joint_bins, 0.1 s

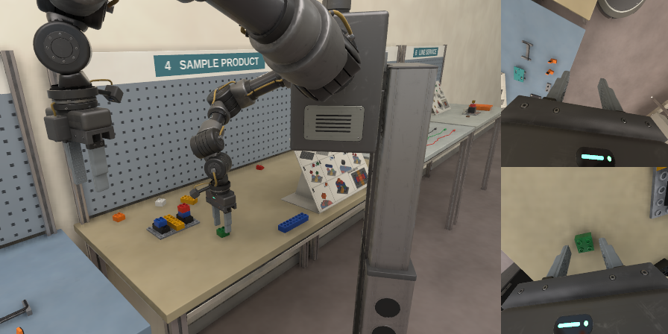R joints 69 8 -113 98 -68 -23 -52, 381 -68 36, -1 0 -100, 78 -62 0, 54. L joints 137 55 -136 117 -74 20 -146, 440 420 380, 0 0 -100, -93 36 0, 54. Torso joints 930. Base. Camera 53 870 575, 22 -92 -32, -97 -23 -3

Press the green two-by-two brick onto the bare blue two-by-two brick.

127 128 128 126 129 128 126 124 128 128 128 128 128 128 128 124 128 128 128 128
